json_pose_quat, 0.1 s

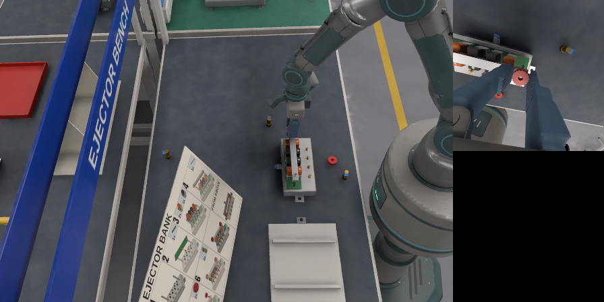R 452 -123 113, 1 0 -100, 13 -99 0, 28. Base. Camera 442 728 1227, 15 -54 -83, -98 -18 -6
{"arm": {"position": [0.452, -0.123, 0.113], "rotation": [0.000, -0.998, -0.065, -0.005], "gripper": 0.028}, "base": [0.000, 0.000, 0.000]}

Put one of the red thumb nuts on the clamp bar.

{"arm": {"position": [0.450, -0.123, 0.111], "rotation": [0.000, -1.000, -0.013, 0.000], "gripper": 0.042}}
